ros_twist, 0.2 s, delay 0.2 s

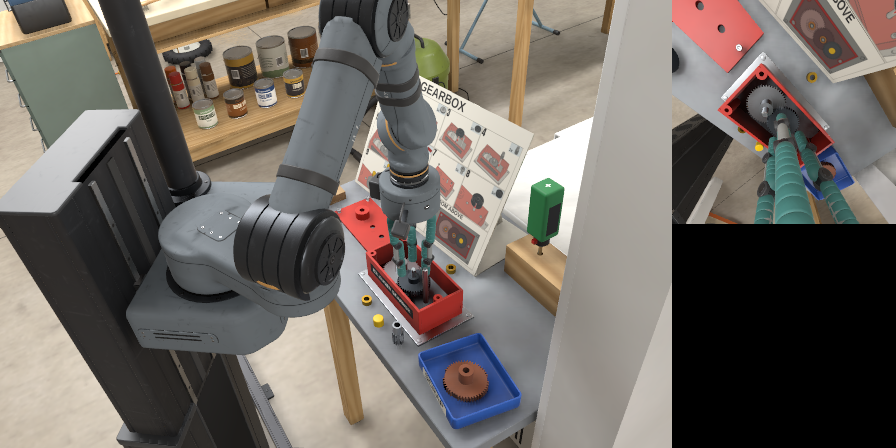R 309 230 947, 0 0 -100, 80 61 0, 34. Base. Camera 392 -555 1722, -21 74 -64, 98 17 -11

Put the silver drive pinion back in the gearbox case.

twist: {linear: {x: -0.024, y: -0.124, z: 0.035}, angular: {x: 0.00, y: 0.00, z: 0.00}}
gripper: {position: 0.034}
cmd_vel: {linear: {x: 0.000, y: 0.000}, angular: {z: 0.00}}
